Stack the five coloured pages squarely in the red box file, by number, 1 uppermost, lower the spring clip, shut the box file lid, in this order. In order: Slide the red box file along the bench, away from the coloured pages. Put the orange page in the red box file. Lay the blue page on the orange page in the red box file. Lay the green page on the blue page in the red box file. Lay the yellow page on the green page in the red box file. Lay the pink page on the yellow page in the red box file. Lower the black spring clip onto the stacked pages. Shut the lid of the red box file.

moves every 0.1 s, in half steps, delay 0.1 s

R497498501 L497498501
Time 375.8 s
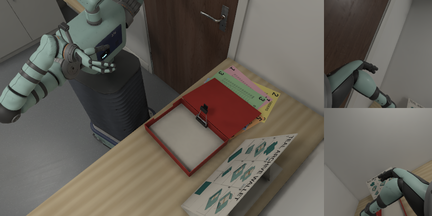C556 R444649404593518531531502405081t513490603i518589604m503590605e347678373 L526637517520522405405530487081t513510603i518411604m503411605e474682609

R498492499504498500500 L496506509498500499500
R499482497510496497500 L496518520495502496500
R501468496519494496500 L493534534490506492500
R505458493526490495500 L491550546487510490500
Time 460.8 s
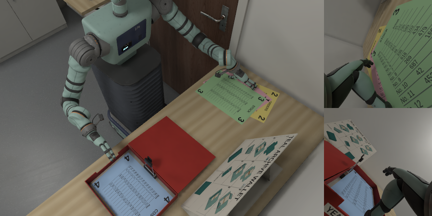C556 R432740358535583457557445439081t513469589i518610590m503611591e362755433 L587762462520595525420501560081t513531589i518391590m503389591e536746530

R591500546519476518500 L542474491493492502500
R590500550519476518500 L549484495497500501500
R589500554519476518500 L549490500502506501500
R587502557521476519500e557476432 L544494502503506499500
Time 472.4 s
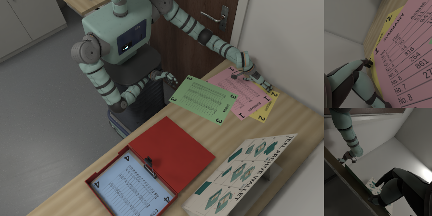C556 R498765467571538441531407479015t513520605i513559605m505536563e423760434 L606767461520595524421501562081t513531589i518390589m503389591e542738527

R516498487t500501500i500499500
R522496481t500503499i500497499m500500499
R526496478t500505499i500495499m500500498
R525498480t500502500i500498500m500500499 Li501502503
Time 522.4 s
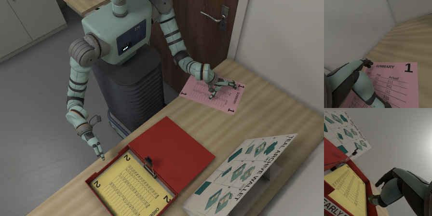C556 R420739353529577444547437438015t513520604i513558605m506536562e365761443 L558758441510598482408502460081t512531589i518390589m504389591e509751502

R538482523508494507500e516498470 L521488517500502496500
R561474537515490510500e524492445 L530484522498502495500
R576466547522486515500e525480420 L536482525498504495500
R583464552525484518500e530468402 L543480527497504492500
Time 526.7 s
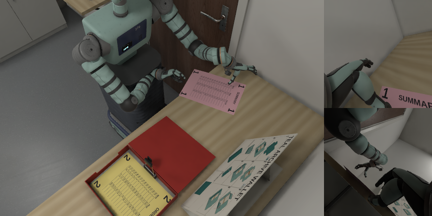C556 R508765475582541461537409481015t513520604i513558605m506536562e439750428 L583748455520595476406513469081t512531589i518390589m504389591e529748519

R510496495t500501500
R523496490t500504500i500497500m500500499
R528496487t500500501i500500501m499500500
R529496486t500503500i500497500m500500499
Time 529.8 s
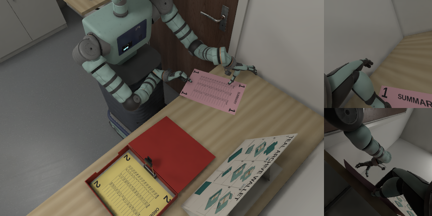C556 R517764470581543460538410480000t512533606i514545606m506537558e443746426 L583748455520595476406513469081t512531589i518390589m504389591e529748518

R470446478508514512500e483498478
R468438472510516513500e478504479
R474434466512516513500e479504481
R484430457512518513500e484502485
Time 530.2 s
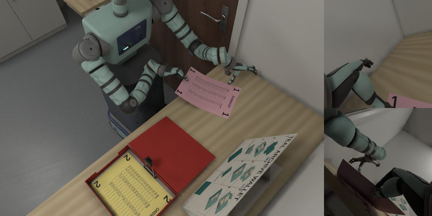C556 R511751463572554456544416469000t512533606i514545606m506537558e439746422 L583748455520595476406513469081t512531589i518390589m504389591e529748519

R498422445512520513500e493498491
R507416438514522514500e501496496
R513414432514522514500e510494502
R518416432513522511500e519490507
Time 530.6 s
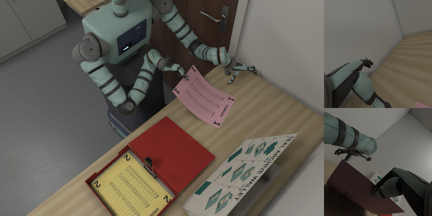C556 R512734450557567453548426453000t512533606i514545606m506537558e439745421 L583748455521595476406513469081t512531589i518390589m504389591e529748519

R516416431513522511500e527488513
R515416429513520511500e534482513
R513416428513510511500e530472495
R509418426511498511500e522460472
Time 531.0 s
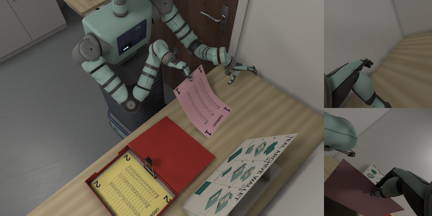C556 R515719436545576453547435440000t512533606i514545606m506537558e443743423 L583748455520595476406513469081t512531589i518390589m504389591e529748519

R504418424511492511500e515452461
R502416423512490509500
R500418423510490508500
R499424420509490510500
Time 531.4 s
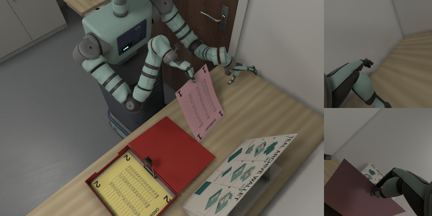C556 R516700417540584465557446438000t512533606i514545606m506537558e449731415 L583748455521595476406513469081t512531589i518390589m504389591e529748519

R497430415511488511500e498440450
R492436411510490508500e488438444
R489444408505494504500
R486452404499496502500
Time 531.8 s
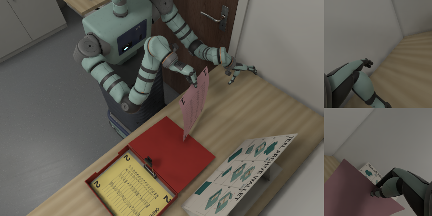C556 R516686397536589474566455439000t512533606i514545606m506537558e447719405 L583748455521595476406513469081t512531589i518390589m504389591e529748519

R482458403496496500500
R481466400496496500500
R477474399497498501500
R473478399497498501500
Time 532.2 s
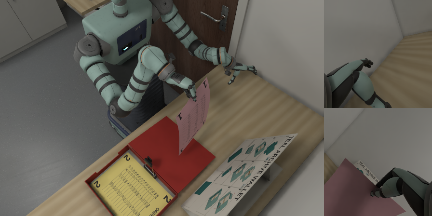C556 R512679375536589473568455442000t512533606i514545606m506537558e439711395 L583748455521595476406513469081t512531589i518390589m504389591e529748519

R465480403496496500500
R460484405496498500500
R453488406497504503500
R448490409499508504500
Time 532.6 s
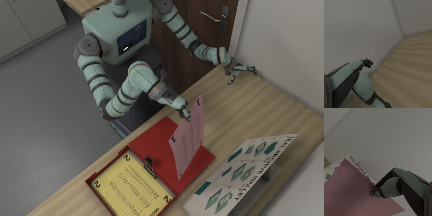C556 R504676352534589472569455443000t512533606i514545606m506537558e430706389 L583748455521595476406513469081t512531589i518390589m504389591e529748519

R444492412500510504500
R441494415500512506500
R436496417498514506500
R432498420499512504500
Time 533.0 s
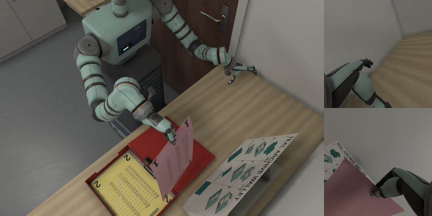C556 R491676332528591469566458438000t512533606i514545606m506537558e423701386 L583748455521595476406513469081t512531589i518390589m504389591e529748519

R430498421500512504500
R432500422500512506500
R435500425500512506500
R439498431499510504500
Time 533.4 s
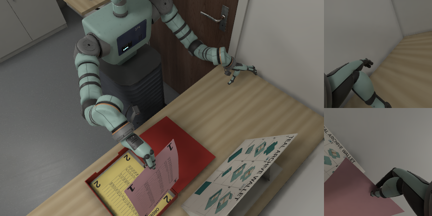C556 R476677314522592468562461432000t512533606i514545606m506537558e417695384 L583748455521595476406513469081t512531589i518390589m504389591e529748519

R452496447499508502500
R468496466499506502500
R486498486
hold
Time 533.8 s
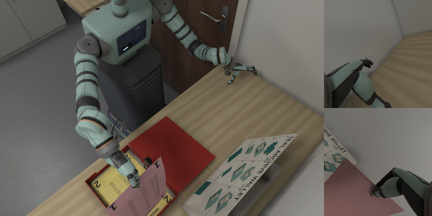C556 R468677305520592467560462430000t512533606i514545606m506537558e415691383 L583748455521595476406513469081t512531589i518390589m504389591e529748519

hold
hold
hold
R500494506
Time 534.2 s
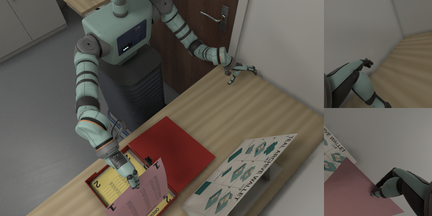C556 R468677305519592467560462429000t512533606i514545606m506537558e415691383 L583748455521595476406513469081t512531589i518390589m504389591e529748519

R501494509
hold
hold
hold
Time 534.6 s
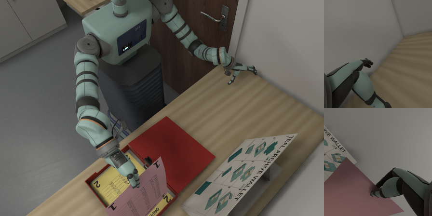C556 R468677305519592467560462430000t512533606i514545606m506537558e415691383 L583748455521595476406513469081t512531589i518390589m504389591e529748519

hold
hold
hold
hold
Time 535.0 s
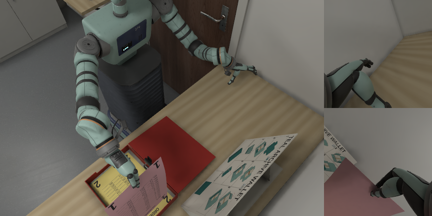C556 R468677305520592467560462430000t512533606i514545606m506537558e415691383 L583748455521595476406513469081t512531589i518390589m504389591e529748519

hold
hold
hold
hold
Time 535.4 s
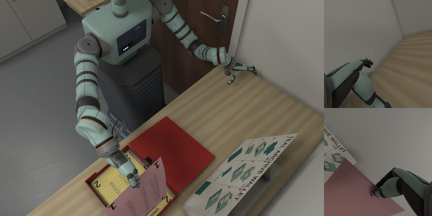C556 R468677305520592467560462430000t512533606i514545606m506537558e415691383 L583748455521595476406513469081t512531589i518390589m504389591e529748519

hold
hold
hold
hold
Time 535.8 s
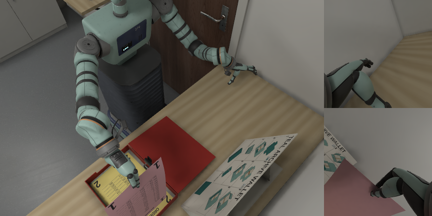C556 R468677305520592467560462430000t512533606i514545606m506537558e415691383 L583748455521595476406513469081t512531589i518390589m504389591e529748519

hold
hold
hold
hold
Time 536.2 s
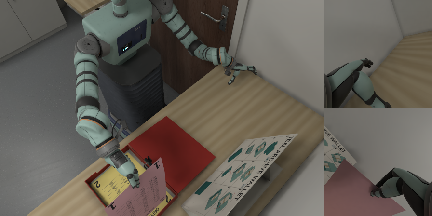C556 R468677305520592467560462430000t512533606i514545606m506537558e415691383 L583748455521595476406513469081t512531589i518390589m504389591e529748519

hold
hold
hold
R499506504503504497500
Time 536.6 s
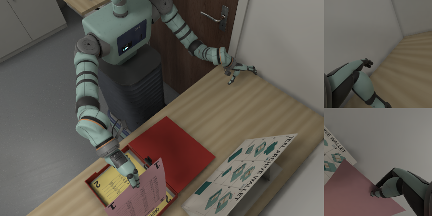C556 R468677305520592467560462430000t512533606i514545606m506537558e415691383 L583748455521595476406513469081t512531589i518390589m504389591e529748519

R499520502507508492500
R499540502507508492500
R496558505504504495500
R485566516500502496500
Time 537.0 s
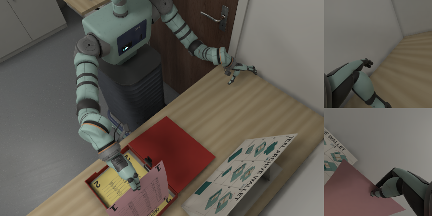C556 R468686305522593470554462425000t512533606i514545606m506537558e412699383 L583748455521595476406513469081t512531589i518390589m504389591e529748519

R471568530498500495500
R453562548496500494500
R438552566492500493500
R432546575492500493500e419588537
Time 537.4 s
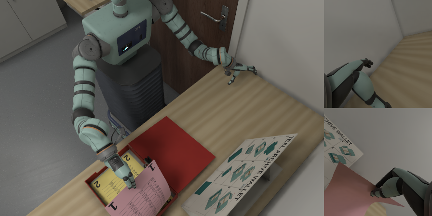C556 R459700315527590466552457426000t512533606i514545606m506537558e397719387 L583748455521595476406513469081t512531589i518390589m504389591e529748519

R431546572494498493500e424580546
R435552569494498493500e428576553
R438558566494500493500e433574562
R442566561495500496500e442574572
